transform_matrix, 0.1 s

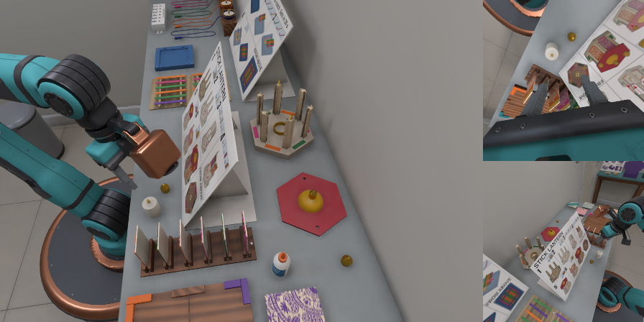R 288 21 178, 24 2 -97, 15 99 6, 65. Base. Camera 647 -237 700, -25 55 -79, 92 39 -2
matrix: -0.959 0.146 0.244 0.288 0.156 0.987 0.024 0.021 -0.237 0.061 -0.970 0.178; gripper: 0.065
base: 0.000 0.000 0.000

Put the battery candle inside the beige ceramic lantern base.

matrix: -0.972 0.151 0.178 0.273 0.150 0.988 -0.021 0.007 -0.179 0.006 -0.984 0.119
